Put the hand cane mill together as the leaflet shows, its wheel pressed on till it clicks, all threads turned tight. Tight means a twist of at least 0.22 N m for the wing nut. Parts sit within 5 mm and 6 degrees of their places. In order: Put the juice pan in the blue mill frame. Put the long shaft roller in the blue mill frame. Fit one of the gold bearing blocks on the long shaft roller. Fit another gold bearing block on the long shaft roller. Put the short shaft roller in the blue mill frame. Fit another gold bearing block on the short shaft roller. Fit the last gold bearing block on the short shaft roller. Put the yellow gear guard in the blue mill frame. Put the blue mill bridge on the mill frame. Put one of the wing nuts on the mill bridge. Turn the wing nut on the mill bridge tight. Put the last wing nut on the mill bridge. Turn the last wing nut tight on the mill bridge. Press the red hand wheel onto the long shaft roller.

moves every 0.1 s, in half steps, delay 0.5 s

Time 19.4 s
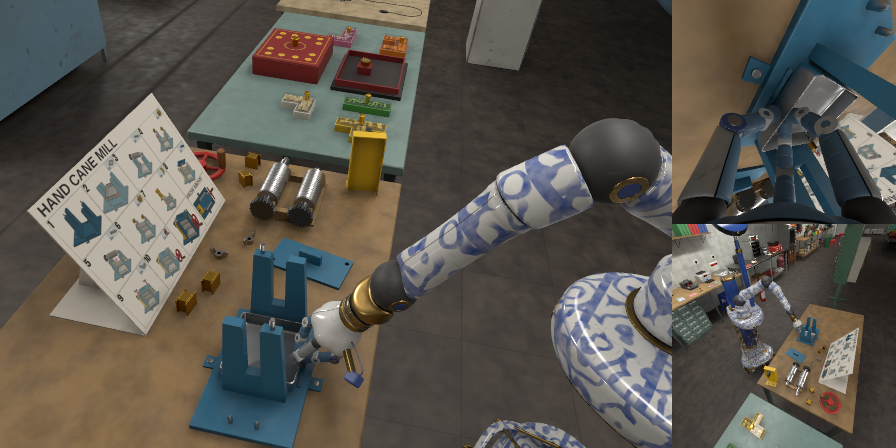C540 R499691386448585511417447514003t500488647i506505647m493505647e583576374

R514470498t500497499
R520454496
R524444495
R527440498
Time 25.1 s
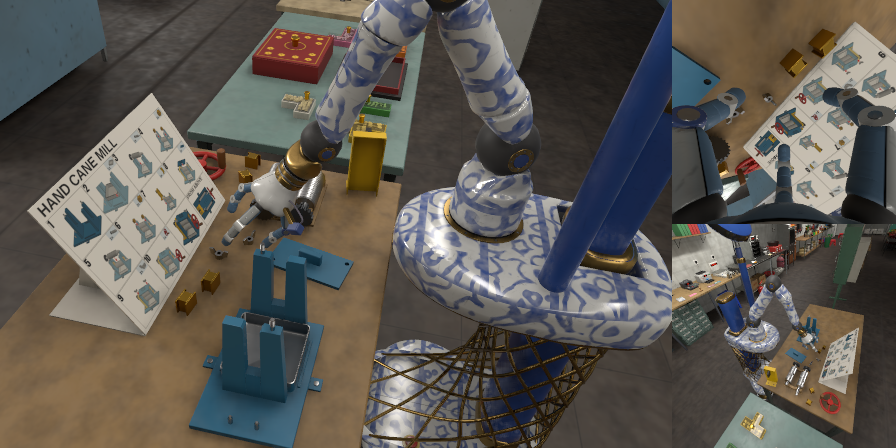C540 R467672444443582496418443495096t500444646i549528646m452528647e540549444

hold
R503496516500502497500
R503492534499502496500
R506486556498504491500
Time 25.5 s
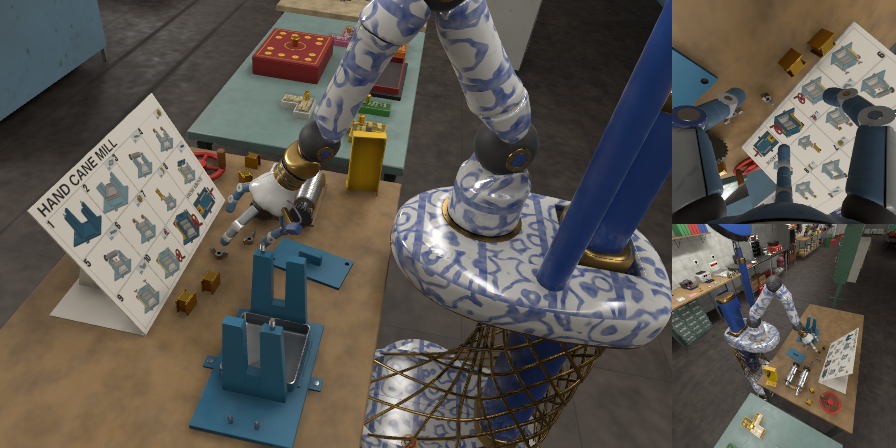C540 R467672444443582495418443495096t500444646i549528646m452528647e539549444

R507482576497506487500
R509480587498508483500
R510478594499510480500
R511482601496512477500
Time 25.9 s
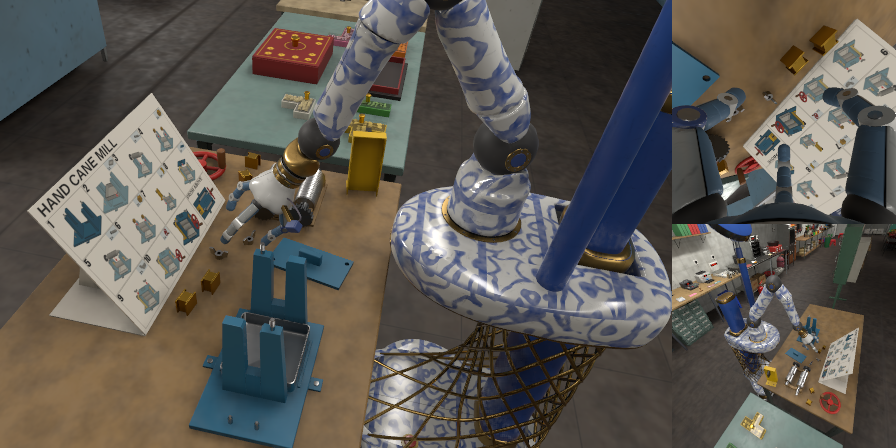C540 R467671446444583496417444496096t500444646i549528646m452528647e540548445

R512490614496516474500e520518596
R513500621498516473500
R513512616499514472500
R513518610499514474500
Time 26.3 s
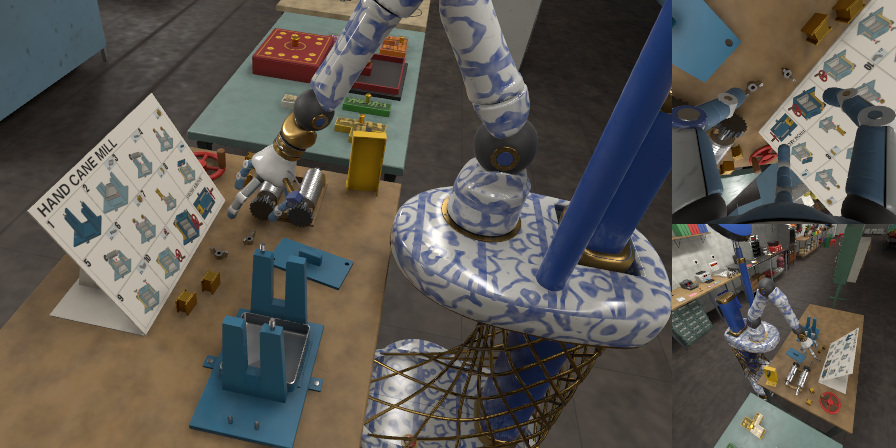C540 R469668462453588497412453500096t500444646i549528646m452528647e544546462

R510520597501512480500
R509520577501508486500
R507522557502506490500
R503524537
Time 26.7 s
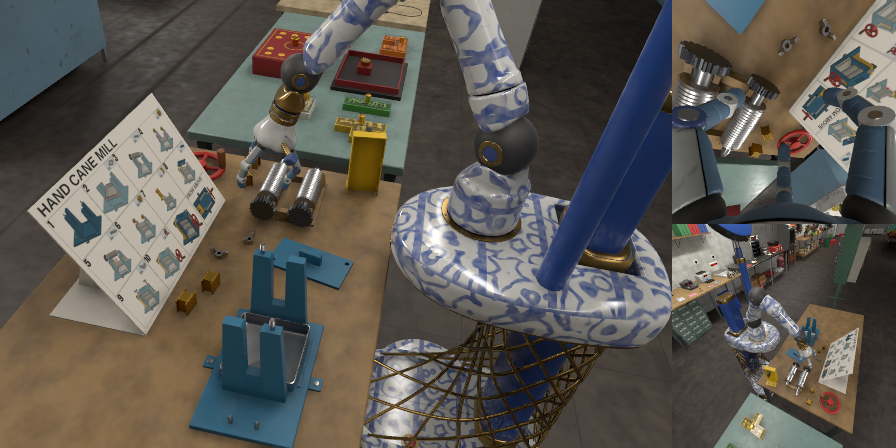C540 R472667486471596500405471511096t500444646i549528646m452528647e548549483

R499522517502502499500
R498516504
hold
hold
